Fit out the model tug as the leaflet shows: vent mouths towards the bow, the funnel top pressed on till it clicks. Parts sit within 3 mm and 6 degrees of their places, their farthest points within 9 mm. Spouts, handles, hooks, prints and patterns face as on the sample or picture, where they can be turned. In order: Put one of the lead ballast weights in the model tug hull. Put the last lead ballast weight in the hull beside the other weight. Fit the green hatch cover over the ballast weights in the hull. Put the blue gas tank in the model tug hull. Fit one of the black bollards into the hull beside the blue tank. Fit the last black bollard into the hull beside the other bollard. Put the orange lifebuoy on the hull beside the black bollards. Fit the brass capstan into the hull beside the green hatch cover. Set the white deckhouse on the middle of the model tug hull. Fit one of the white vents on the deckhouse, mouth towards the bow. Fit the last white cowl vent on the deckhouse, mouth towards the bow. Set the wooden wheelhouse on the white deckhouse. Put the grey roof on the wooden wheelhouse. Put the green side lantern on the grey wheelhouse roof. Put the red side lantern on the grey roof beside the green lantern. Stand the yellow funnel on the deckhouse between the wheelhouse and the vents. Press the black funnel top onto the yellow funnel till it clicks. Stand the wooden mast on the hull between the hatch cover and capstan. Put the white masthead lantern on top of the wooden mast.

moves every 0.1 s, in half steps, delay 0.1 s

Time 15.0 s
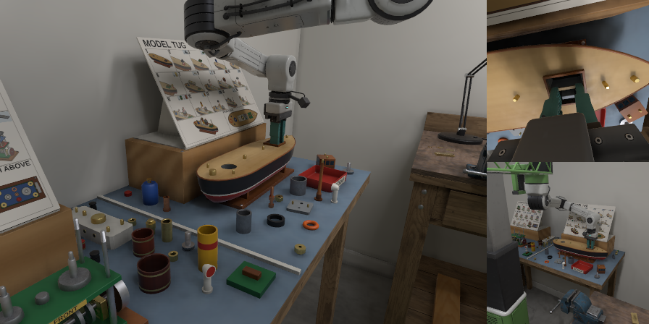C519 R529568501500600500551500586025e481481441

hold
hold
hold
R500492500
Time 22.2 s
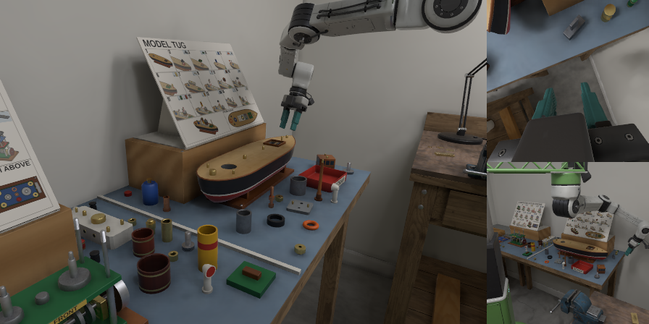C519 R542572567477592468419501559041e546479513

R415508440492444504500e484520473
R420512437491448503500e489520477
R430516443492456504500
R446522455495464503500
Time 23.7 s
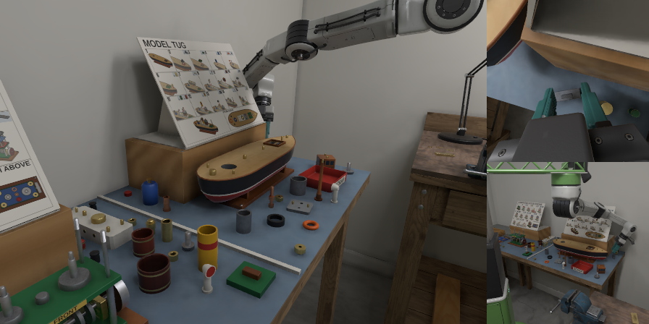C519 R518578549496588453400500510041e544489507

hold
hold
R504504501
R506510502
R508520503499502502500
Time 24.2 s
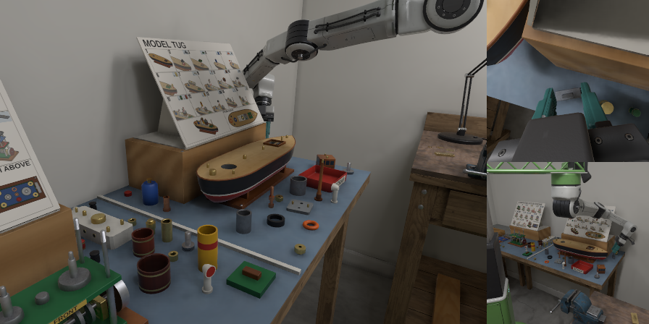C519 R519579550496588453400500510041e545490507

R506528502
R504524501
R502516501
R503508499
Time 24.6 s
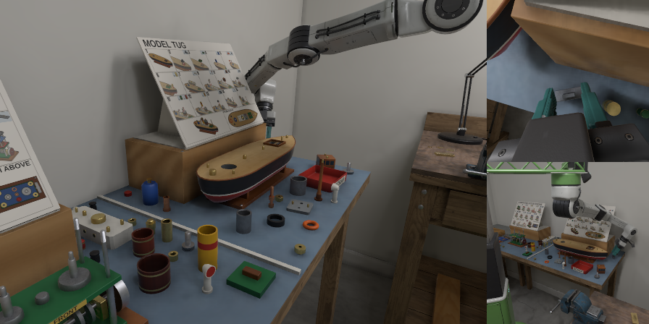C519 R520584550495588453401500511041e547493509

hold
hold
R498498499502500501460
hold
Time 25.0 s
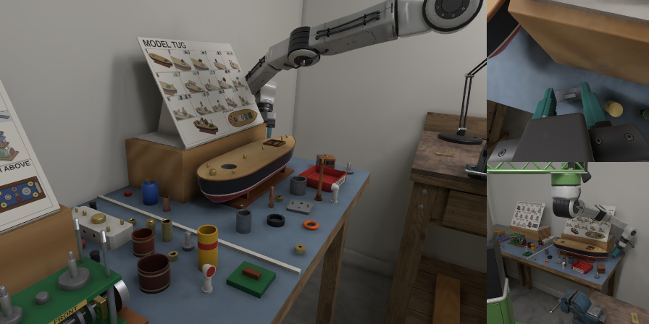C519 R520585550494588453401499511041e546493509

R500498500500500500500
hold
hold
R500500500
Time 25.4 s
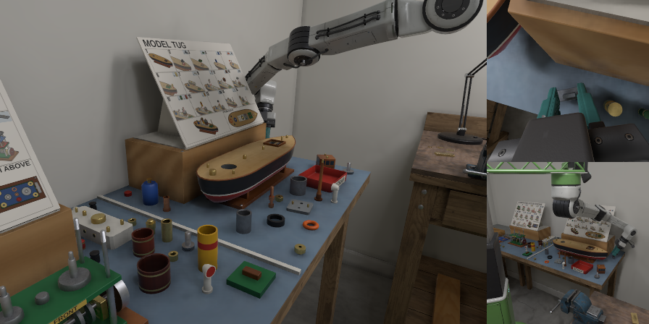C519 R520585550495588453401499511021e546493509

hold
hold
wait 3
Re499508496
Re499516491
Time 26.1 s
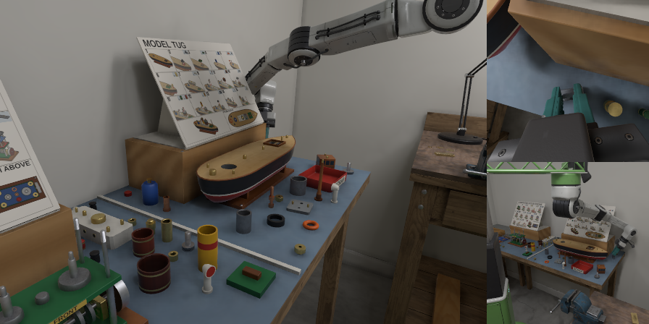C519 R520585550495588453401500511020e546494509

Re499520489
hold
Re499518489
hold
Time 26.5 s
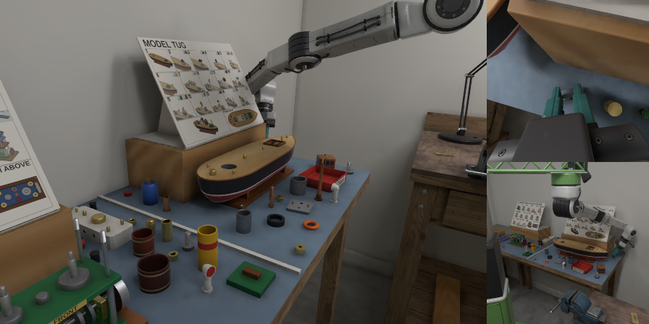C519 R520585550494588453401499511020e546497507

hold
hold
hold
Re501508496
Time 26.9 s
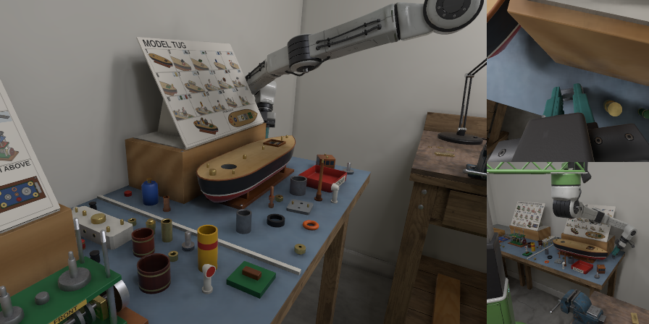C519 R520585550495588453401499511020e546498506

hold
Re501514492
R501494498
R500484500
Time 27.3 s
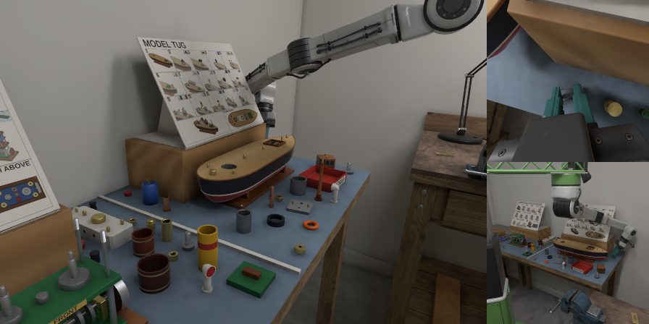C519 R520584550495588453401500511020e546500505

R500462500
R500440500
R501418498500502500500e472452478
R503402497500504500500e470442477
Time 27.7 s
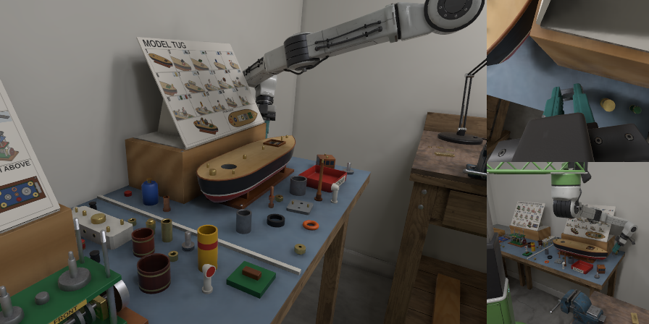C519 R520573550494588454401499511020e542494501

R507392492500508500500e468438470
R511392487499514497500e471440467
R518400477499526497500e471456454
R527408469498540499500e473476442
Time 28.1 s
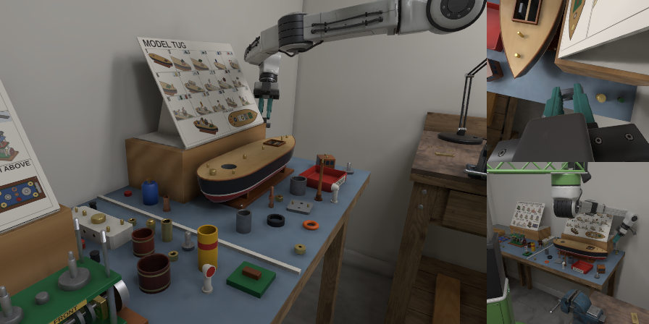C519 R522551547489588455403500523020e535482493

R535436459500550500500e475492437
R538468456500558500500e480506434
R535494451498562499500e483504437
R531502451498562499500e485506436
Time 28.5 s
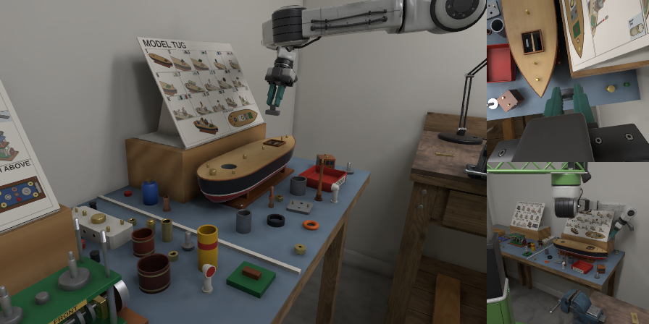C519 R530543538472588463420499560020e531482479

R525504451498562499500e486508428
R518502451500562500500e489506425
R510502451500562500500e492504417
R504502449498562499500e495508408
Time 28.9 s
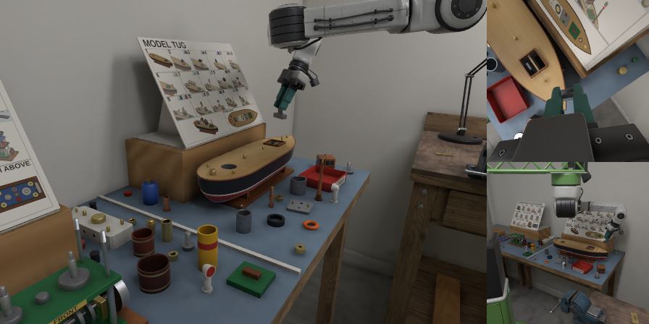C519 R533544528458588479454499589020e528483463

R496504448499562497500e501506397
R489502450499562497500e505494390
R482502448500562500500
R475502448500562500500
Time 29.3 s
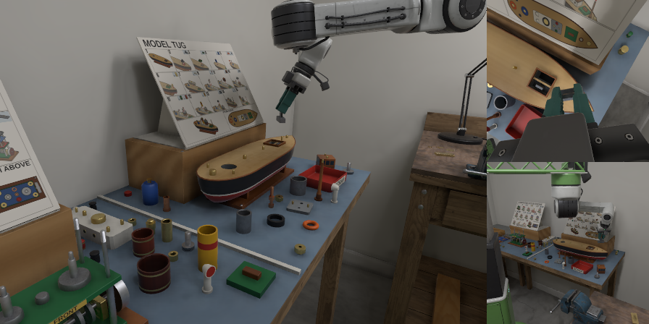C519 R531545517453588500499500600020e530482440

R470508446500562500500e535486368
R467514447500562500500e545488370
R473530453500554500500e545490397
R478542465500540500500e536500430
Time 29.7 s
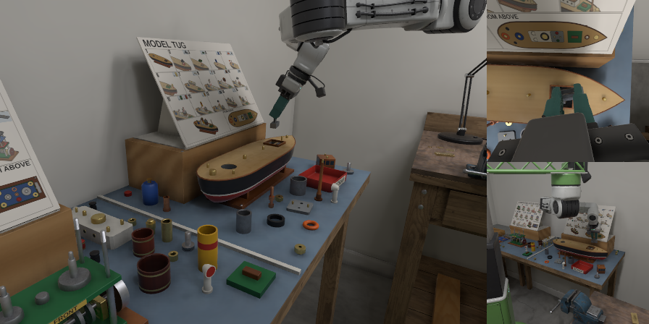C519 R525549506458588519541500591020e538479415

R488542479500524500500e522508465
R495532490
R499516497500504500500
R500506500
